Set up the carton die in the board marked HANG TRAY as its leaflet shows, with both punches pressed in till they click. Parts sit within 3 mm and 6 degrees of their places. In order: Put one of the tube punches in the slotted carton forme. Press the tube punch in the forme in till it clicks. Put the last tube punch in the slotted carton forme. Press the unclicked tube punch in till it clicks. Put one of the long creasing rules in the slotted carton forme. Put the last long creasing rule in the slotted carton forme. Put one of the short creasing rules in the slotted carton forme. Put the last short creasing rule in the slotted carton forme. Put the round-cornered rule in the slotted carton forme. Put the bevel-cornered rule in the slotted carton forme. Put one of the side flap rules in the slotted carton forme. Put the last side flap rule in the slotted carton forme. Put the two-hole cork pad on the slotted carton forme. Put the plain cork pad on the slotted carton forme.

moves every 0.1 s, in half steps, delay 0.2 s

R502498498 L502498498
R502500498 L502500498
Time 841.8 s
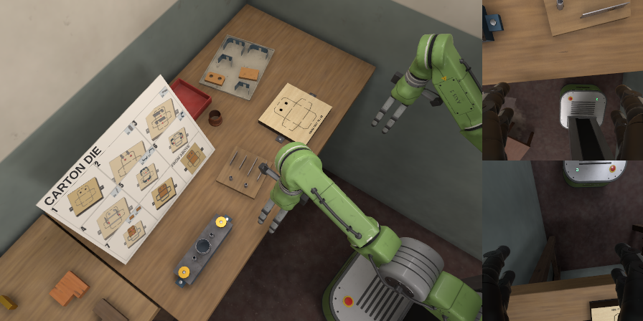C564 R613722399500600500433500425126t518426647i518574647m482574647r482426647e661687346 L527722325500600500566500575126t518574647i518426647m482426647r482574647e584682277

Re500500500 Le500498500
Re500498500 L500500498e500496500
R500500498e500498500 Le500494500
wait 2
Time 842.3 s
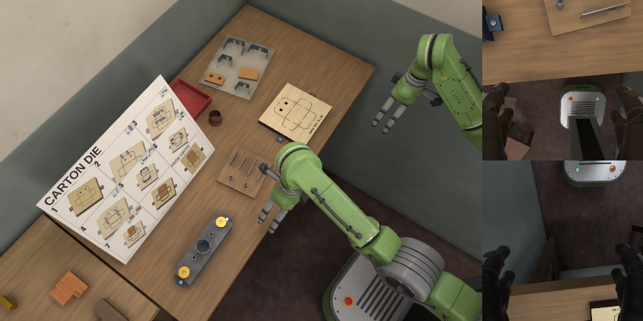C564 R613722399500600500434500425126t518426647i518574647m482574647r482426647e662687346 L527722325500600500566500575126t518574647i518426647m482426647r482574647e584681277

L502500498
hold
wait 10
R502496498 L502496498
R502486498e498488502 L502486498e498488502
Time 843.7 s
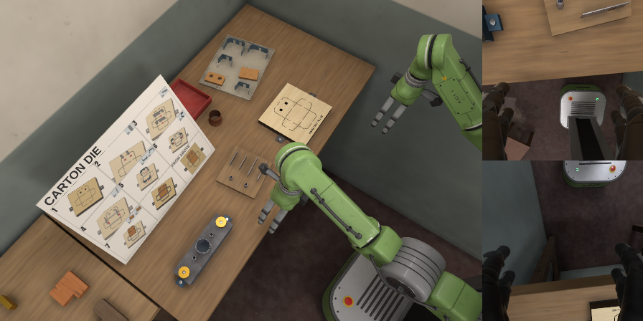C564 R613723399500600500433500425126t518426647i518574647m482574647r482426647e662687346 L527723325500600500566500575126t518574647i518426647m482426647r482574647e584681277

R502472498e498472502 L502472498e498472502
R500456498e498458502 L500456498e498458502
R502448498e498450502 L500448498e498452502
R502446498e498450502 L502446498e498450502
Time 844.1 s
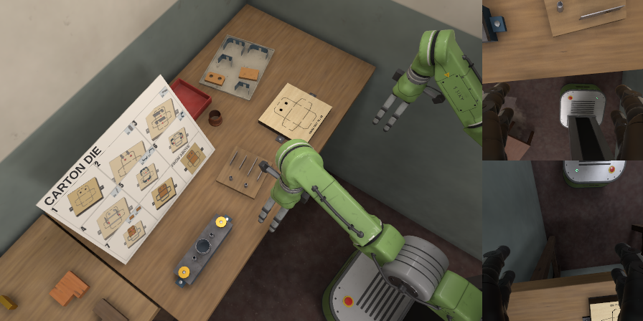C564 R613718399500600500433500425126t518426647i518574647m482574647r482426647e662684346 L527718325500600500566500575126t518574647i518426647m482426647r482574647e584678277

R502452498e498454502 L502450498e498454502
R500456498e498458502 L502456498e498458502
R500464498e498464502 L502464498e498462502
R502476498e500474500 L502476498e500470500
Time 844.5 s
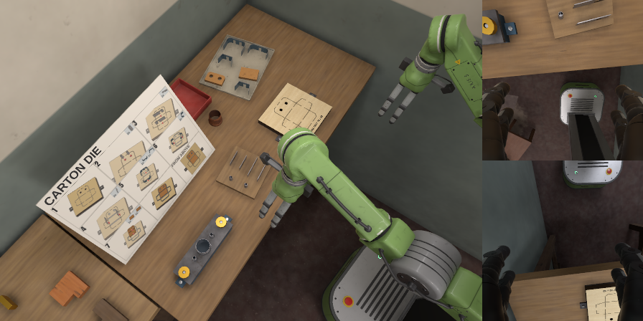C564 R613707399500600500433500425126t518426647i518574647m482574647r482426647e662673346 L527707325500600500567500575126t518574647i518426647m482426647r482574647e584667277

R502490498 Le498488502
hold
hold
hold
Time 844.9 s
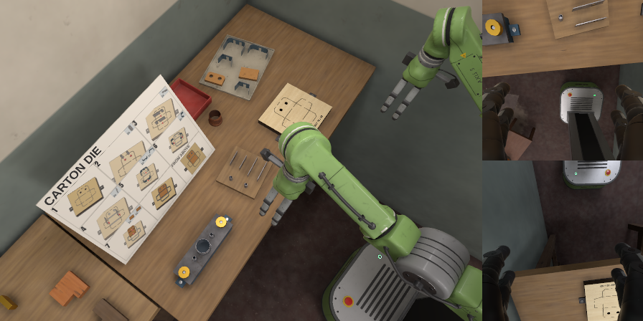C564 R613703399500600500434500425126t518426647i518574647m482574647r482426647e662667345 L527703325500600500567500575126t518574647i518426647m482426647r482574647e584661277

hold
R496500479t500504500i500496500m500496500r500504500 L491498480500498500500
R488504455t500510500i500490500m500490500r500510500 L479498458500494500500
R480506431500502500500t500512500i500489500m500489500r500511500 L469498435500488500500
R473510416t500510500i500489500m500489500r500511500 L462498422500484500500
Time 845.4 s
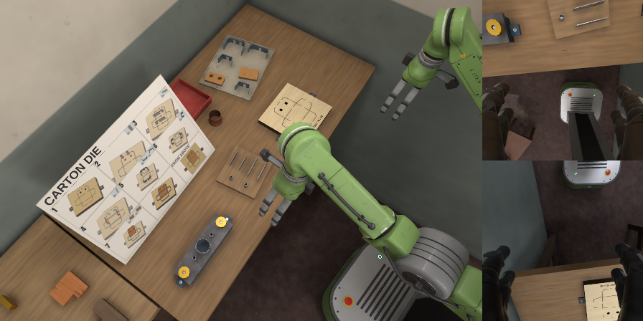C564 R613703398500600500433500425126t518427647i518573647m482573647r482427647e662668345 L526703324500600500566500575126t518574647i518426647m482426647r482574647e584661276

R469512405500502500500t500507500i500489500m500489500r500511500 L455498412500480500500
R470510401500502502500t500505500i500489500m500489500r500511500e506506481 L452498408500478502500e481512472
R470508399498502502500t500505500i500489500m500489500r500511500e514506470 L452500408500474502500
R470508399498504500500t500506500i500489500m500489500r500511500e511504476 L454500410500472500500
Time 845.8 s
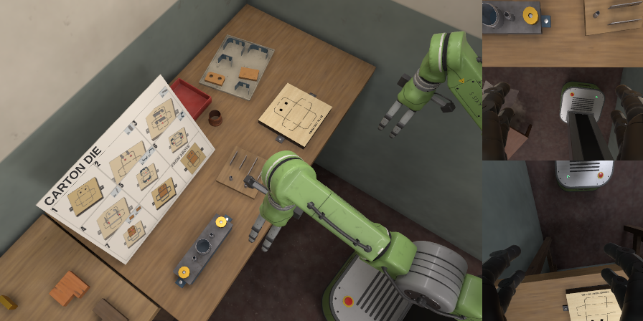C564 R607706381500600501432501426101t518441647i518558647m482558647r482442647e664671337 L518703308501600500557499582126t518574647i518426647m482426647r482574647e582661270

R470510401t500507500i500489500m500489500r500511500e504506478 L456498408498472500500
R470510401498504500500t500508500i500489500m500489500r500511500 L458498407498472502500
R470510401498504502500t500509500i500489500m500489500r500511500 L463498404498470502500
R470508401498504502500t500509500i500488500m500488500r500512500 L468498400500470500500
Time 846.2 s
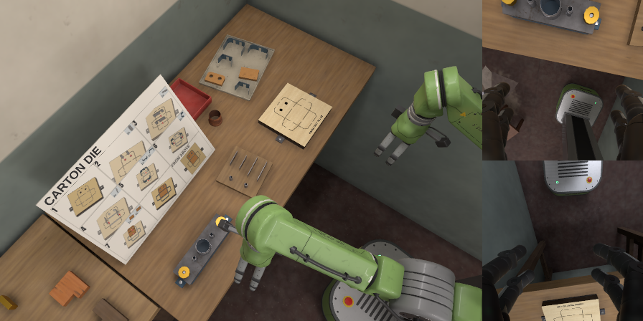C564 R600708359500600501431501428081t518448647i518545647m482545647r482455647e666673331 L507703287501600501539499592126t518574647i518426647m482426647r482574647e577662264

R470510401t500509500i500488500m500488500r500512500 L472498401500472500500
R470510401498504502500t500509500i500487500m500487500r500513500 L473496402498474502500
R470510399t500512499i500487499m500487499r500513499 L473498402498474502500e480486466
R470510401500504500500t500512499i500494499m500494499r500506499e469502480 L473498402500476502500e478480465
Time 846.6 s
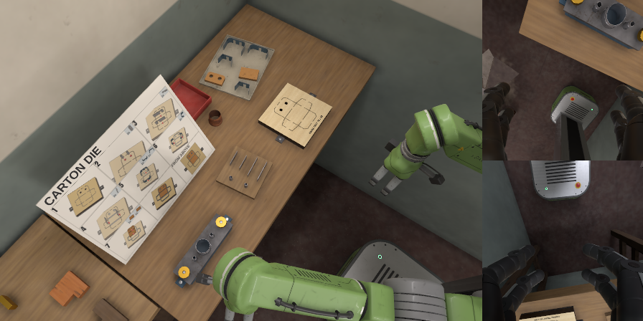C564 R593710337500600501429501430056t518459647i518531647m482531647r482469647e664675328 L499703266501600501518499598126t518574647i518426647m482426647r482574647e572662257

R470510401500504500500t500512500i500494500m500494500r500506500e466496477 L476498408500480502500e478482465
R470510401498504502500t500512500i500497500m500497500r500503500e464494475 L480498419498484502500
R469510403t500502500i500494499m500494499r500506499e463492471 L485498438498490500500
R469508403498502502500t500509497i500483494m500483494r500517494e459490468 L490496457500494500500
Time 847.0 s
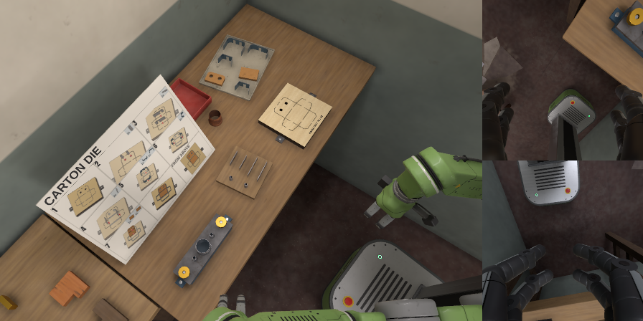C564 R585713315501600501427502432031t518474646i518521646m482521646r482479646e657676323 L492703244500600501500499600126t518574647i518426647m482426647r482574647e567658249

R470508401498504502500t500501500i500499500m500499500r500501500e458492464 L496496479
R471508403t500507498i500494498m500494498r500506498e457494459
R472508411498502502500t500499502i500509503m500509503r500491503 L504496501498500502500
R474506420
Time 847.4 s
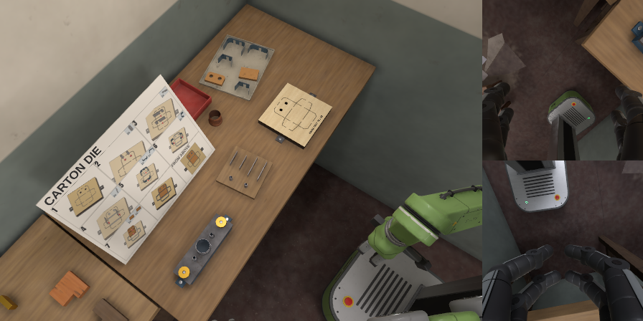C564 R578715293501600501425501434011t518483645i518509644m482509644r482491644e649674316 L489703234501600501494499600126t518574647i518426647m482426647r482574647e564657245

R481504438
R488502457
R493500480i500501500m500501500r500499500
hold
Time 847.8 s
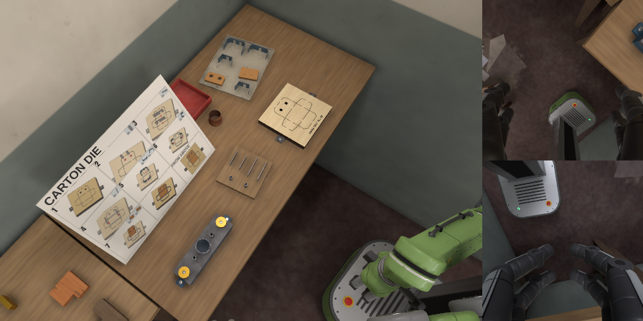C564 R573717277501600501424501435018t518482647i518516646m482516646r482484646e640673307 L489703234500600500494500600126t518574647i518426647m482426647r482574647e564657245

hold
hold
hold
hold
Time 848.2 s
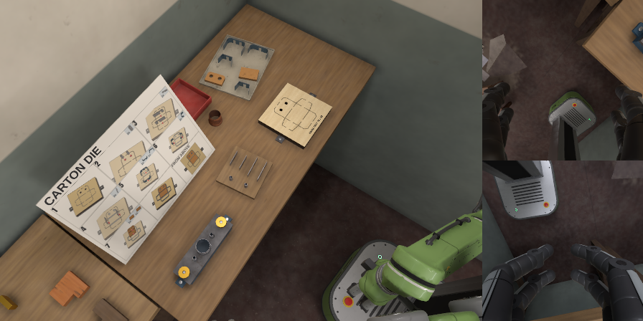C564 R572717273500600500424500435020t518481647i518518647m482518647r482482646e639673306 L489703234500600500494500600126t518574647i518426647m482426647r482574647e564657245

R504498499 L504498499
L506496499
hold
hold
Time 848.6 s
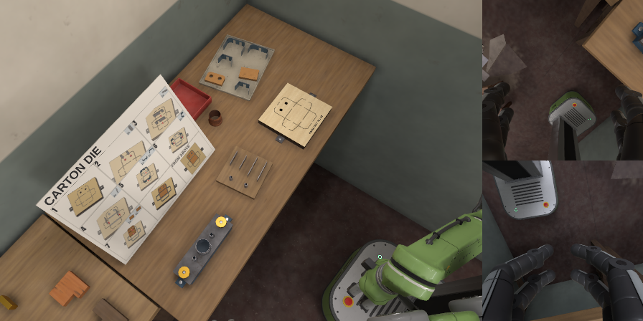C564 R572717273500600500424500435020t518481647i518518647m482518647r482482646e639673306 L489703234500600500494500600126t518574647i518426647m482426647r482574647e564657245

hold
B502500500
B507499501
B514497503
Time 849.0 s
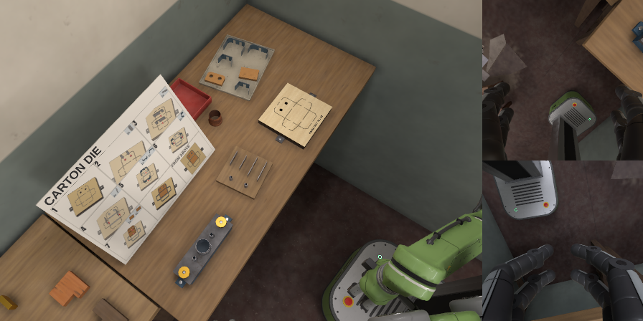C564 R572717273500600500424500435020t518481647i518518647m482518647r482482646e639673306 L490703234500600500494500600126t518574647i518426647m482426647r482574647e564657245

R501500504500502500500 B521495504
B528494505
B534492506
B540491507
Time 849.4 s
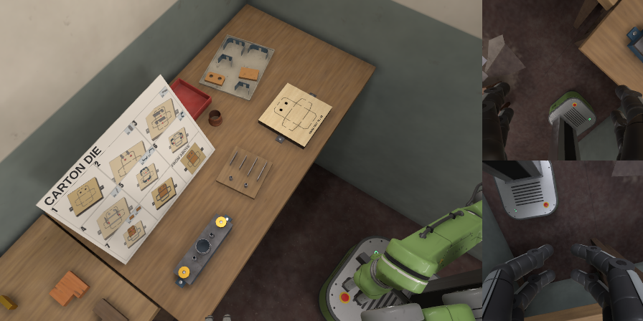C564 R568717277500600501424500435020t518481647i518518647m482518647r482482646e636673310 L486703238500600500493500600126t518574647i518426647m482426647r482574647e561657249

B545490508
B549490509
B552489510
B555489510
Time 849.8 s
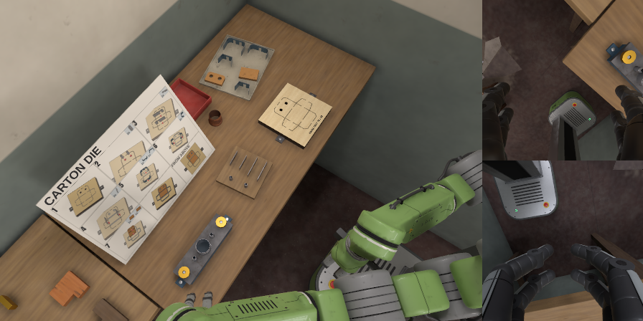C564 R557717291500600500426500433020t518481647i518518647m482518647r482482646e625673324 L476703249500600500491500600126t518574647i518426647m482426647r482574647e552657261

B557488510
B558488510
B557488510
L504498501 B556488510
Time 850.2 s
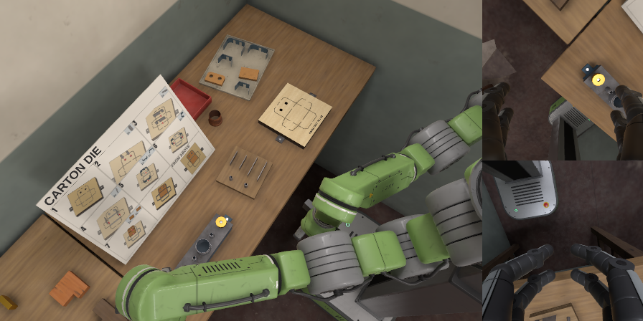C564 R541717307500600500428500431020t518481647i518518647m482518647r482482646e608673342 L462703264500600500488500599126t518574647i518426647m482426647r482574647e537657277

B554489510
B551489509
B547490508
B542491508
